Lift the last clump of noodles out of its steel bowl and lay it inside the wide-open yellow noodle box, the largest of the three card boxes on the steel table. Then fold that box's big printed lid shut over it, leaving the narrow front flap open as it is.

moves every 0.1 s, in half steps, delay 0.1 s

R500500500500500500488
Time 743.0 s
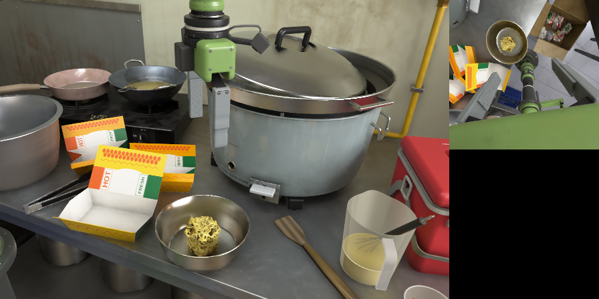C529 R493564384500600500536500407104

R500512504500504500500
R499530513500510500500
R497558524500520500500
R495582535500528500500
R494598539500534500500
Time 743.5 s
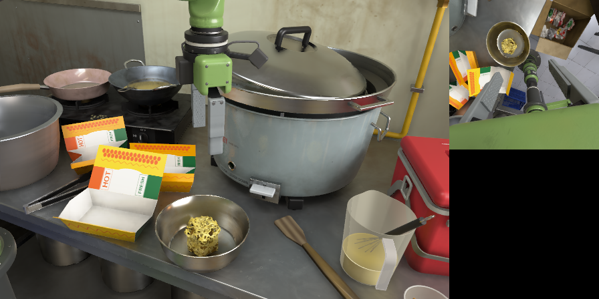C529 R493575389500600500524500403092

R493602541500536500500
R493602541500536500500
R494604543501536498500
R494604543501534498500
R494604539501532498500
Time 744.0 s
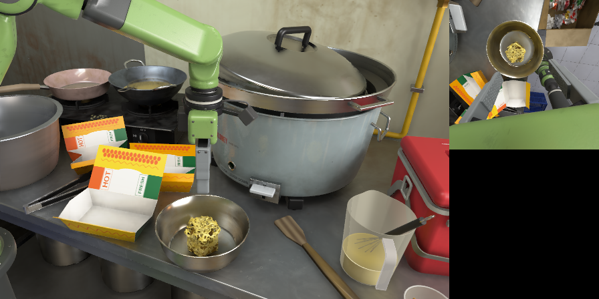C529 R491601399500600500494500400092

R495606535500530500500
R496604528500524500500
R497592520500516500500
R498572511503510499500
R500544504
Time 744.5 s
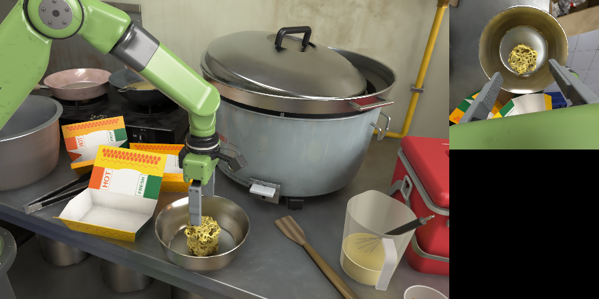C529 R490626406500600500475500403092

hold
hold
hold
hold
R500522500
R500548500
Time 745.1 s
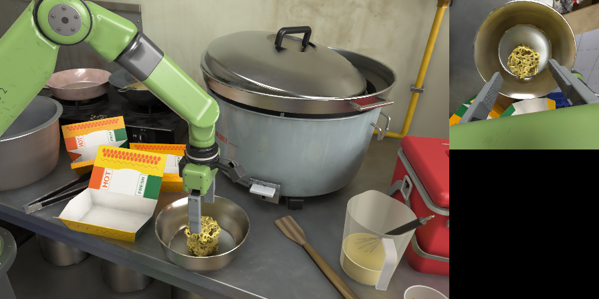C529 R490628406500600500475501403092

R501576498497500501500
R503588499
R502582501
R500560500501500498460
R500534500501500498460
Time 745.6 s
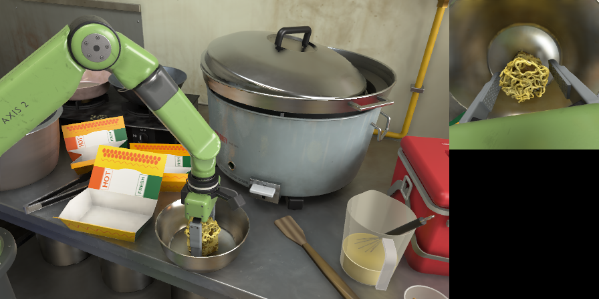C529 R491648406500600499475499403092

R500518500500500500460
R500508500
R500508500500500500460
R500508500500500500460
R500508500
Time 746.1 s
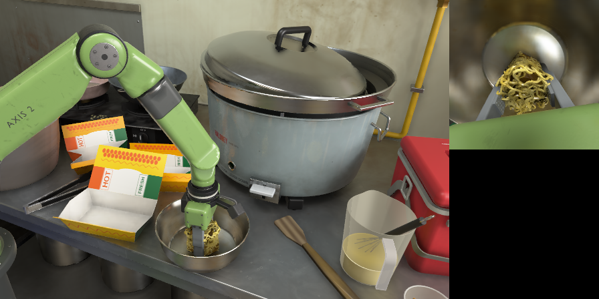C529 R490651406500600499475499403041

hold
hold
hold
R501500498500500500492
hold
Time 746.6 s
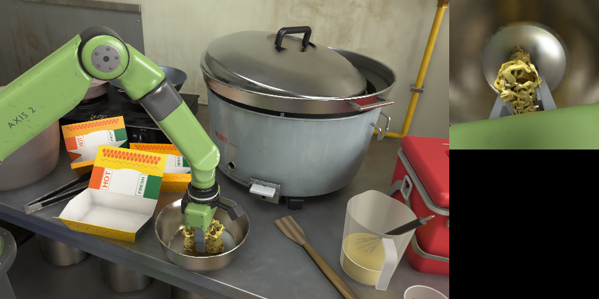C529 R491652406500600499475499403023

R500500500
hold
R500488500
R500466500
R500436500
R499408502
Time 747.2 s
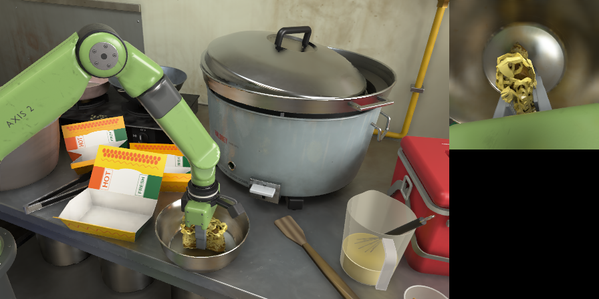C529 R491647406500600499475499403022

R488400504
R471414508
R445442515
R419468524
R398488531
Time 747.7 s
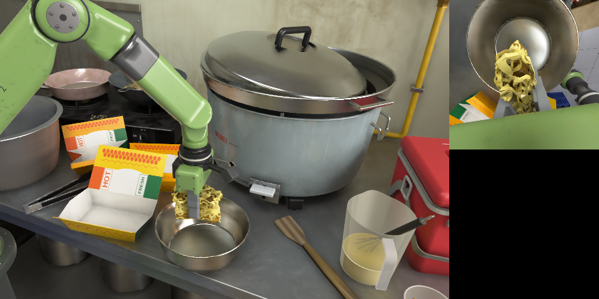C529 R483628408500600499475499403022

R388496531
R385498532
R384500534
R384500534
R387502533
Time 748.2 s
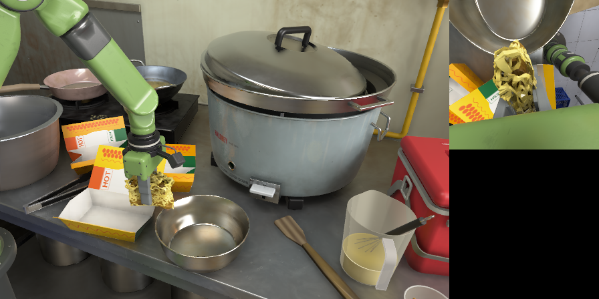C529 R455627416501600499475499403022

R394512530
R408528527
R433542520
R463552510
R485544505
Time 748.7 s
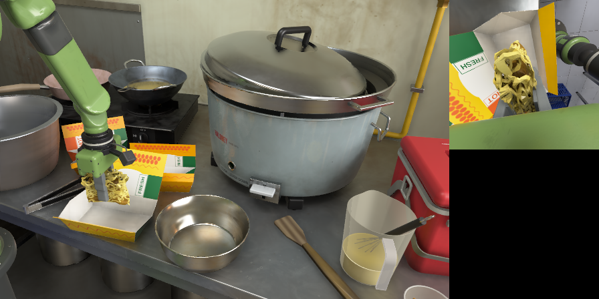C529 R432633423500600499475499403022

R496524502
hold
hold
hold
R502512501502500501500
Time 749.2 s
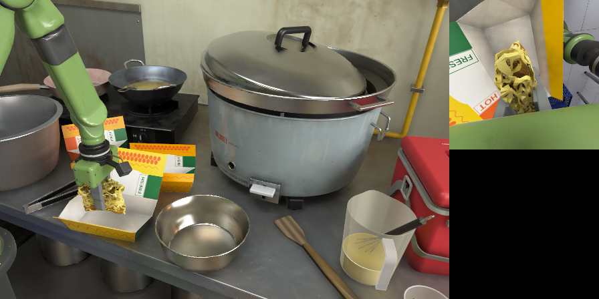C529 R432637423500600499475499403022

R502528501503500499500
R500548500
R500558500
R500554500
R500540500500500500517
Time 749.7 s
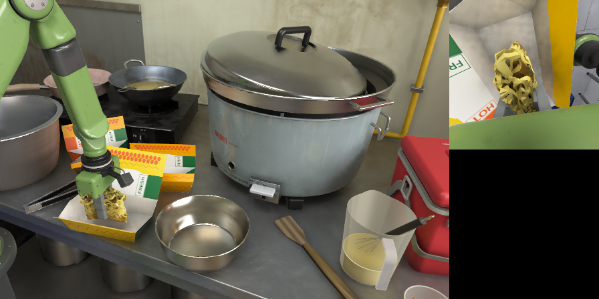C529 R432647423500600500475500403022

R500522500
hold
hold
hold
hold
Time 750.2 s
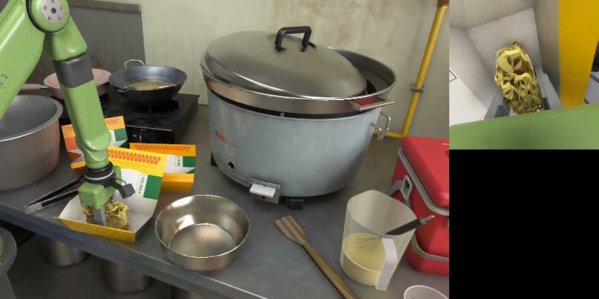C529 R432651423500600500475500403039

R501496503500500500506
R502480508
R505464515
R506466528
R510478537
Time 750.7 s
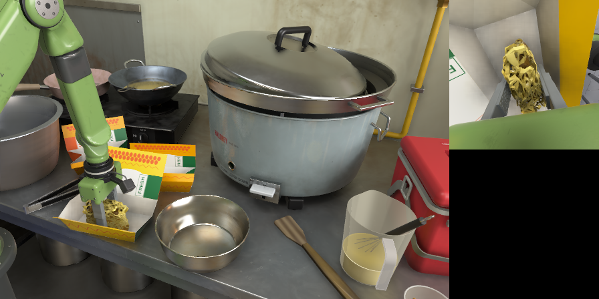C529 R432647425500600500474501403045

R509482539
R509478531
R504484519
hold
R500500500
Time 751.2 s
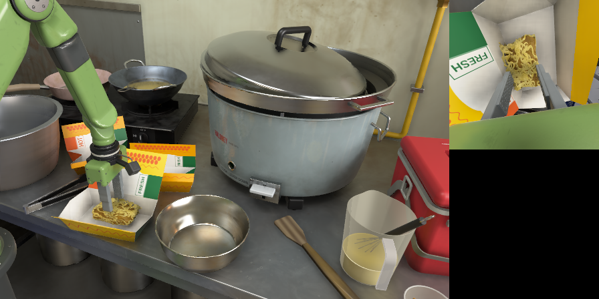C529 R434642432500600500475500403045

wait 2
R501480503500500500460
R502456508500500500460
R507430526500500500460
R512418545
R518414566500500500464
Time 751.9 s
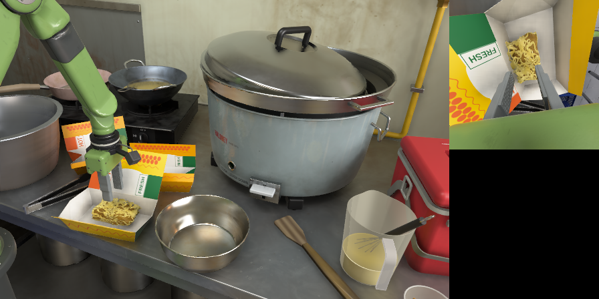C529 R435632436500600500475500403029

R520420577
R524438590
R526460599
R523484595
R521504584
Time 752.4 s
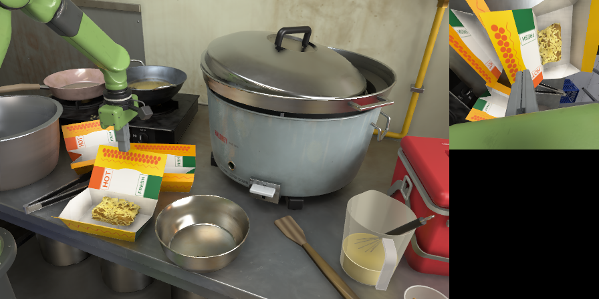C529 R441616457500600500475500403000

R514534556
R509554531
R503550507
R497532489
R492498467
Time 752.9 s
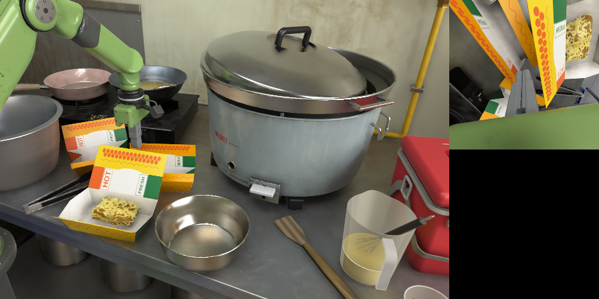C529 R443625466500600500475500403000

R487470449500500500500
R483458433
R480462423
R477478412
R475496409
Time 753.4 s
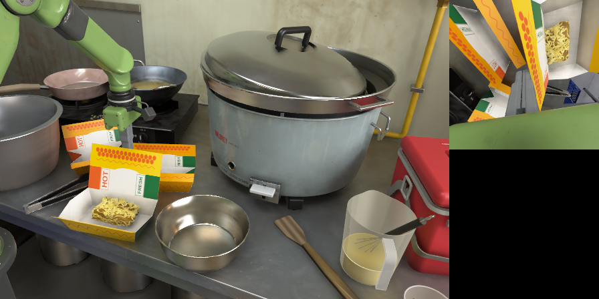C529 R439618451500600501475501403000

R476516407
R476532410
R479552416
R480566426
R484578443
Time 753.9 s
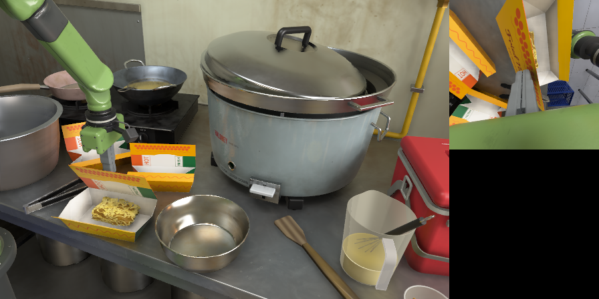C529 R434626429500600500475500403000

R489580460
R495570478
R498552492
R499530497
hold
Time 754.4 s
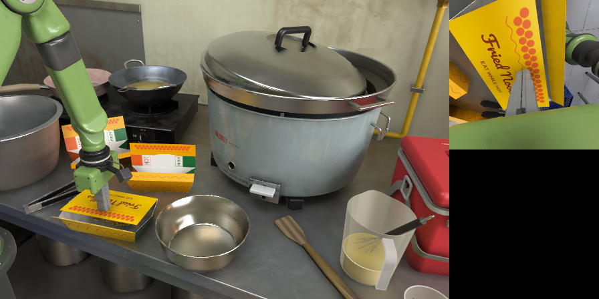C529 R432643422500600500475500403000

hold
hold
R500478500
R500454500500500500540
R500424500500500500540
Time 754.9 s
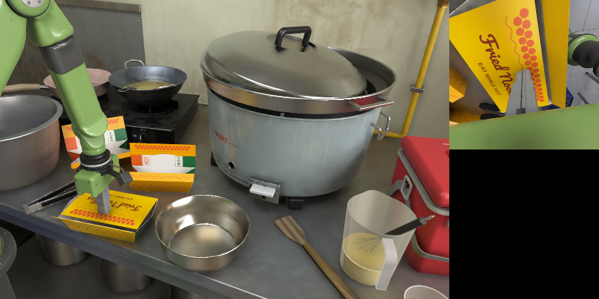C529 R432640422500600500475500403000

R500402500500500500540
R500390500500500500540
R500390500500500500540
R500412500499500502540
R500436500499500502540
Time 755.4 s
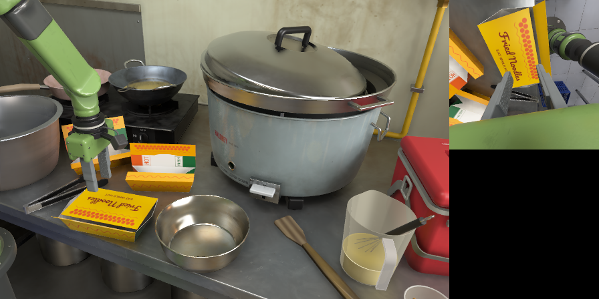C529 R431615422500600501474501403060

R500466500500500500537
hold
hold
hold
hold
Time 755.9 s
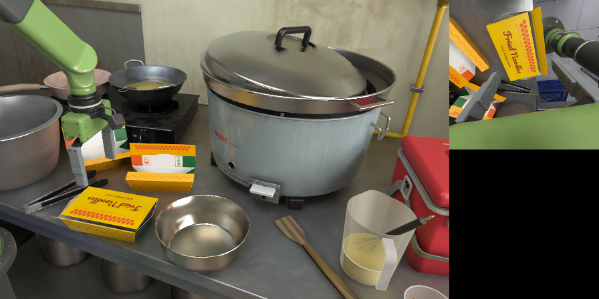C529 R431609422500600501475501403104

hold
hold
hold
hold
hold
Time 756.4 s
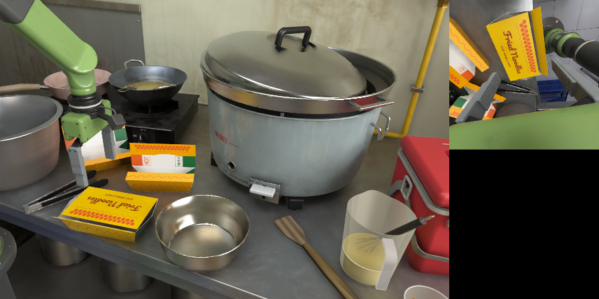C529 R431609422500600501475501403104

hold
hold
hold
hold
hold
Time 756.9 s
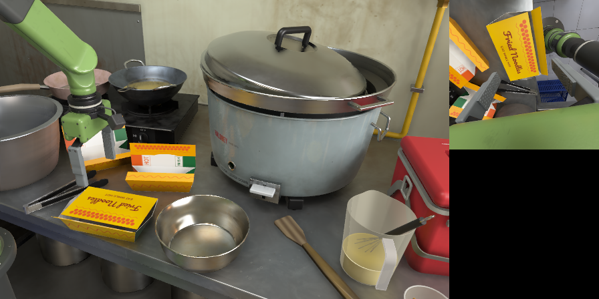C529 R431609422500600501475501403104

done
